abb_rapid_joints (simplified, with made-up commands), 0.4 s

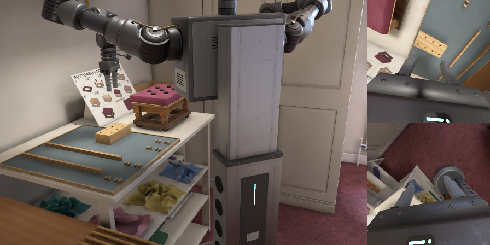R joints 125 57 -124 121 -78 14 39, 429 -398 253, 0 0 -100, -93 -36 0, 75. L joints 124 52 -124 121 -74 14 35, 442 369 249, 0 0 -100, -86 50 0, 60. Torso joints 775. Base. Camera -1023 529 575, 89 -30 -33, -33 -94 -3
T_ROB_R: MoveAbsJ [125.4,57.4,-123.9,121.4,-77.8,14.1,38.8], v10, fine, tool0;
T_ROB_R: g_MoveTo 75.1;
T_ROB_L: MoveAbsJ [123.8,52.4,-123.7,121.2,-74.4,13.9,34.6], v10, fine, tool0;
T_ROB_L: g_MoveTo 60.4;
Set_torso [774.9];
Set_base [0.0,0.0,0.0];

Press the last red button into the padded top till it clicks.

T_ROB_R: MoveAbsJ [125.3,57.3,-123.9,121.3,-77.8,14.0,38.8], v10, fine, tool0;
T_ROB_L: MoveAbsJ [125.7,57.2,-124.6,121.5,-77.3,13.8,31.3], v100, fine, tool0;
